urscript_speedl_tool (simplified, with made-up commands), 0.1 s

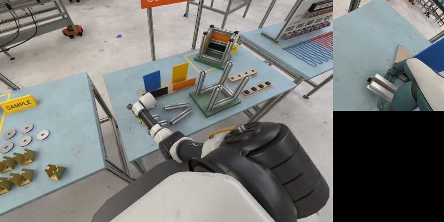R -150 744 541, 0 100 0, -37 0 93, 44, tips 15 17 124, 23 76 125, 7 76 125, -10 40 66, -21 39 59. Base. Head -35 55. Camera 766, 0 82 57, 100 0 0

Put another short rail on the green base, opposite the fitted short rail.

speedl(in_tool([0.000, 0.000, 0.000, 0.00, 0.00, 0.00]), a=5)
rq_move(144)
set_thumb([0.000, 0.021, 0.000])
set_index([0.000, -0.024, 0.000])
set_middle([0.000, -0.019, 0.000])
set_ring([0.000, 0.000, 0.000])
set_little([0.000, 0.000, 0.000])
set_base([0.000, 0.000, 0.00])
set_head([0.00, 0.00])
